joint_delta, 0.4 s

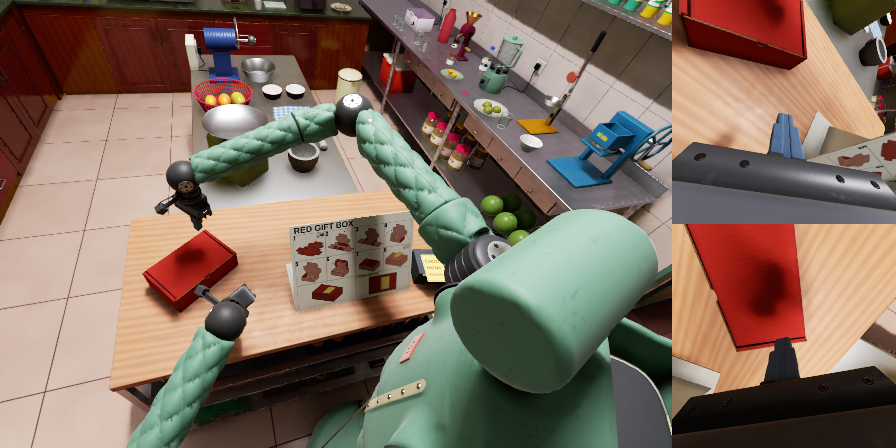R joints 99 36 -114 89 97 -71 -34, 870 -191 166, 1 0 -100, 100 -10 1, 0. L joints 54 37 -73 129 41 -63 71, 618 -64 148, 40 -58 -72, -39 -81 44, 0. Torso joints 744. Base. Camera 257 257 1006, 21 -63 -75, -88 -45 13

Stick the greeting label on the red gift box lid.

R500498501485506492486500 L447463502550561539542515 B500500500
